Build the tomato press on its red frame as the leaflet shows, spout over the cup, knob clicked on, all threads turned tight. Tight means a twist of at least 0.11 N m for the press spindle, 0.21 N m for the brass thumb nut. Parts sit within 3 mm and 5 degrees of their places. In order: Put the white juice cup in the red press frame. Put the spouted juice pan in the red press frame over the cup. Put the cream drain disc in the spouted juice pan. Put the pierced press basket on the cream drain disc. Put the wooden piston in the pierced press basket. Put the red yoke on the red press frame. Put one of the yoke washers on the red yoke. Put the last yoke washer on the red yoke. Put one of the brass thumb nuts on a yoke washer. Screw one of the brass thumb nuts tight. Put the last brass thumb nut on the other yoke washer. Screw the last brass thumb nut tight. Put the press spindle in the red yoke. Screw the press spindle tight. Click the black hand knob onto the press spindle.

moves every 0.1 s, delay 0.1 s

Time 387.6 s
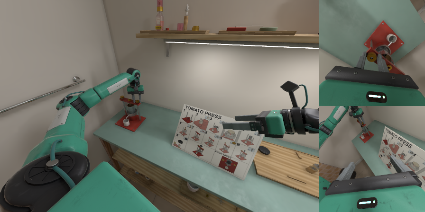C536 R566569322441558556578524557110e630609241 L458614420500600500402500480034e398575350

L501499499500443500500
L501498499501442500500
L500498498501443500500
L500499498500443500500
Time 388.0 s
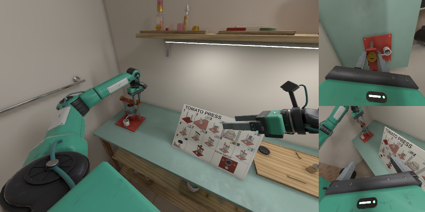C536 R566569322441558556578525557110e630609240 L458614420500600500448500415034e398575350

L500499498500443500500
L500499499500443500500
L500498499500442500500
L500498499500442500500
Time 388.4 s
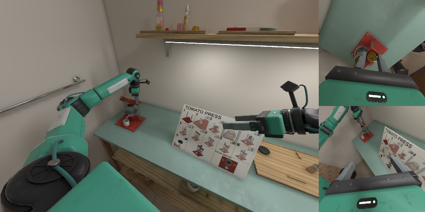C536 R566569322441558556578525557110e630609240 L458614420500600500528500404034e399576350

L501498498500443500500
L501499498500443500500
L500499498500443500500
L500499499500443500500
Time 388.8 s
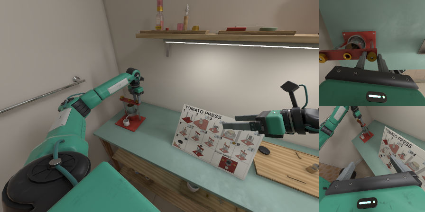C536 R566569322441558556578524557110e630609240 L458614420500600499590500457034e399578350

L500498499500443500500
L500498498500442500500
L500499498500442501500
L500499498500443501500
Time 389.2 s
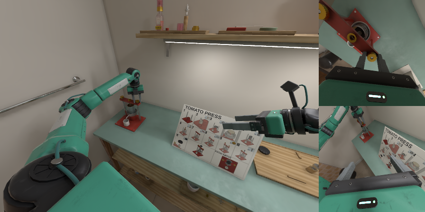C536 R566569322441558556578525557110e630609240 L458614420501600500592500539034e399579350

L500498499500443500500
L500498499500443500500
L500499498500443500500e503501502
L501499498500455500500
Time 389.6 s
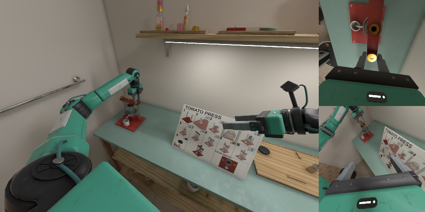C536 R566569322441558556578524557110e630609241 L458614420500600500533500594034e400580350

L500498499500477500500
hold
hold
L501499498
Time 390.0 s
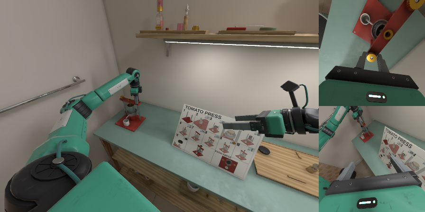C536 R566569322441558556578525557110e630609241 L458614420500600500503500600034e400580350

L501499498500500500481
hold
hold
hold
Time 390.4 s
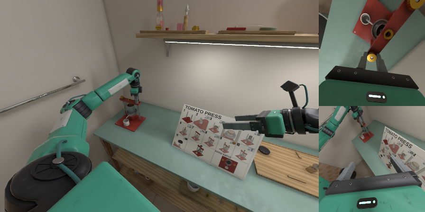C536 R566569322441558556578524557110e630609241 L458614420500600500503500600027e400580350

L500499499500512500500
L500499499500534500500
L500499499501549500500
L500499498501554500500
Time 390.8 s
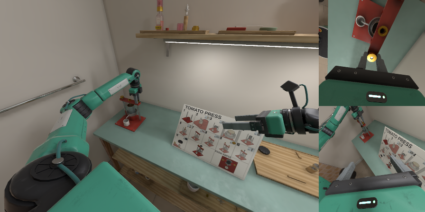C536 R566569322441558556578524557110e630609241 L458614420500600500543500590027e400579350

L500499498501555500500
L500499498501555500500
L500499498501555500500
L500499498500555500500
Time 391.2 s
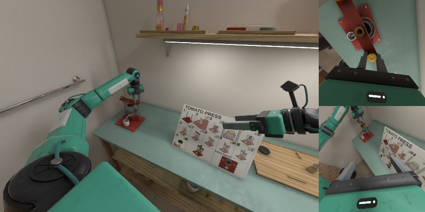C536 R566569322441558556578525557110e630609241 L458614420500600500595500532027e399578350

L500499498500555500500
L500499498500555500500
L500499498500555500500
L500499498500555500500
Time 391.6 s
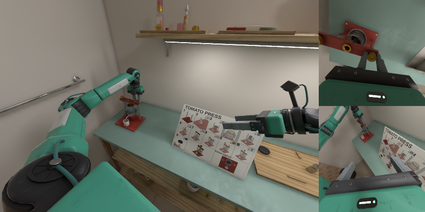C536 R566569322441558556578525557110e630609241 L458614420500600500589500454027e399577350

L500499498500555500500
L500499498500555500500
L500499498500555500500
L500499498500555500500
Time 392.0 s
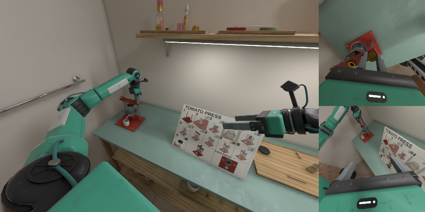C536 R566569322441558556578525557110e630609241 L458614420500600500528500404027e398576350

L500499498500549500500
L500499498500538500500
L500499499500531500500
L500499499500528500500
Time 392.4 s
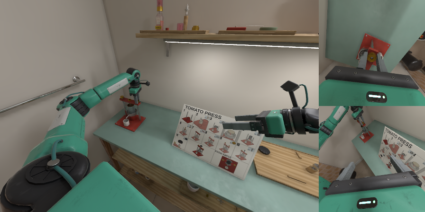C536 R566569322441558556578525557110e630609241 L458614420500600500469500405027e398575350

L500499499500527500500
L500499499500527500500
L500499499500527500500
L500499499500527500500
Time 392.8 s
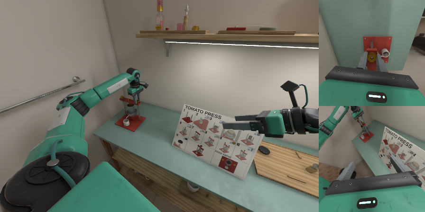C536 R566569322441558556578524557110e630609241 L458614420500600500435500424027e398575350

L500499499500527500500
L500499499500527500500
L500499499500528500500
L500499499500528500500
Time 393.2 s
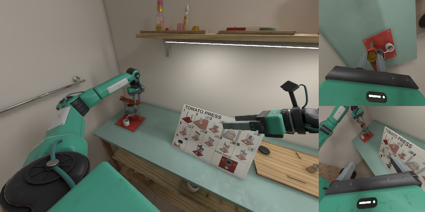C536 R566569322441558556578524557110e630609241 L458614420500600500411500455027e398575350

L500499499500498500500
hold
hold
hold
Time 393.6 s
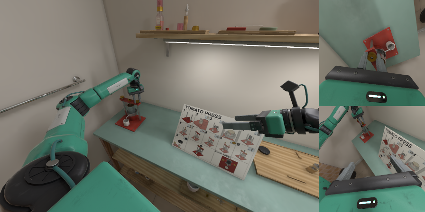C536 R566569322441558556578524557110e630609241 L458614420500600500411500454026e398575350

hold
L500499498500505500500
L500499498500511500500
L500499498500513500500
L500499498500513500500
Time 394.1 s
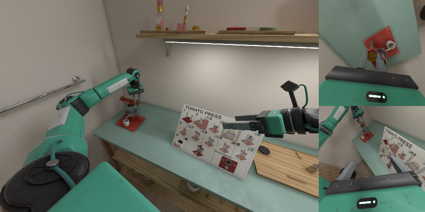C536 R566569322441558556578525557110e630609241 L458614420500600500407500463025e398575350

L500498499500514500500
L500498499500514500500
L500498499501509500500
hold
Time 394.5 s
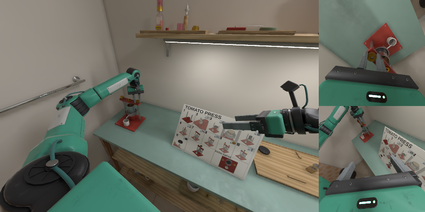C536 R566569322441558556578525557110e630609241 L458614420500600499402500481025e398575350

hold
L500498498500506500500
L500498498500511500500
L500498498500514500500
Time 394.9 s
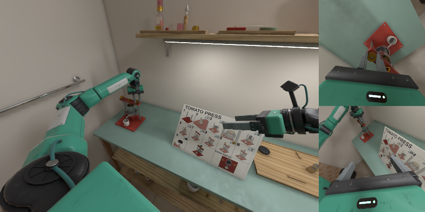C536 R566569322441558556578525557110e630609241 L458614420500600500401500486025e398574350

L500498498500513500500
L500498498500509500500
hold
hold
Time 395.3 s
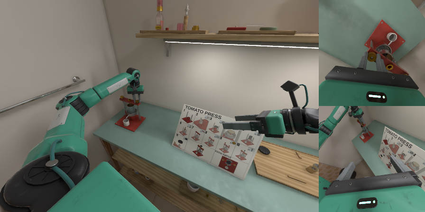C536 R566569322441558556578525557110e630609240 L458614420500600500400500500025e398574350

L500498499500501500510
L500498499500501500509
hold
L501499498
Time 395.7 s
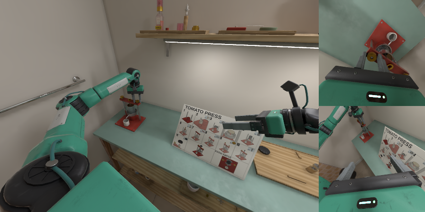C536 R566569322441558556578524557110e630609241 L458614420500600500400500500034e398574350

hold
hold
hold
L500488498
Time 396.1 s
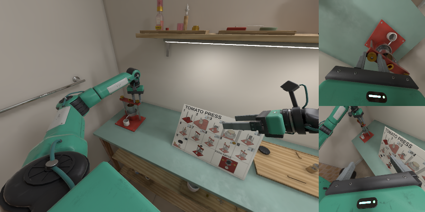C536 R566569322441558556578525557110e630609241 L458614420500600499400500501034e398574350

L500478498501500500500
L500472497502499500500
L501473496503497500500
L503475496507493499500
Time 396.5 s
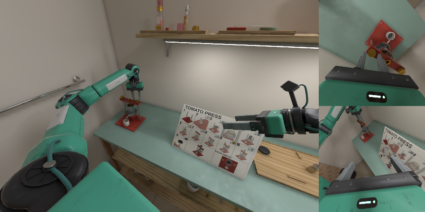C536 R566569322441558556578525557110e630609241 L458604419500600502400500499034e398572350

L504478495511490499500
L506481494513489498500
L509483493514489497500
L510486492514489496500
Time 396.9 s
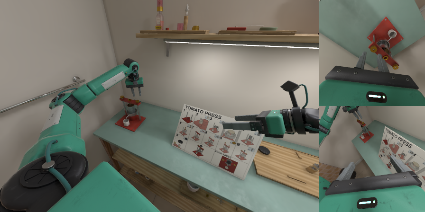C536 R566569322441558556578525557110e631609241 L461596418501598520401505484034e393570347

L512488491514489495500
L515490491512489494500
L517492490510490494500
L515495490507491494500
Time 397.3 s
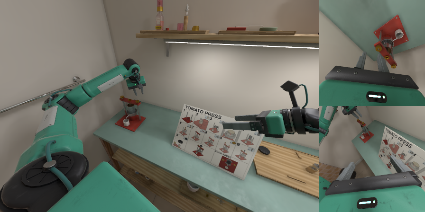C536 R566569322441558556578524557110e631609241 L467592415504593537406516470034e390570345

L511497491504493495500
L507498494502495497500
hold
L502499498
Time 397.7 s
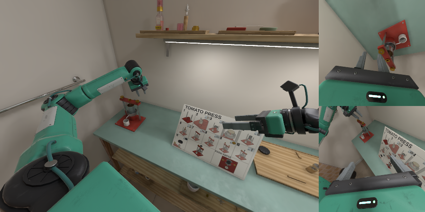C536 R566569322441558556578525557110e630609241 L470592412506591542409522464034e390570345

L501499498500500500500
hold
hold
hold
B501497500
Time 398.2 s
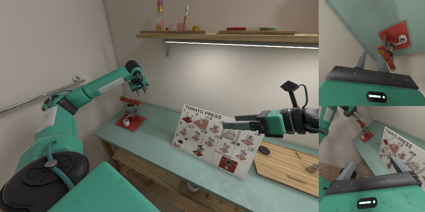C536 R566569322441558556578524557110e630609241 L470592412506591541409522464034e390570345

B502492500
B504486500
B506480500
B508473500
